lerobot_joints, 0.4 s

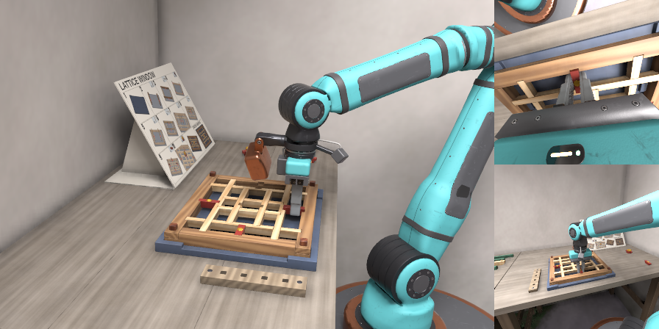R joints -23 -27 135 0 72 29, 345 123 842, 0 0 -100, 10 99 0, 13. Camera 398 1089 1264, 5 -95 -32, -100 -7 4
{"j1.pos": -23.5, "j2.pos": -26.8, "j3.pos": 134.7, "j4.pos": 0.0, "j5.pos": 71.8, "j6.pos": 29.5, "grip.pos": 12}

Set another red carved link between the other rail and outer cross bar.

{"j1.pos": -23.4, "j2.pos": -26.6, "j3.pos": 135.7, "j4.pos": 0.0, "j5.pos": 70.6, "j6.pos": 29.4, "grip.pos": 0}
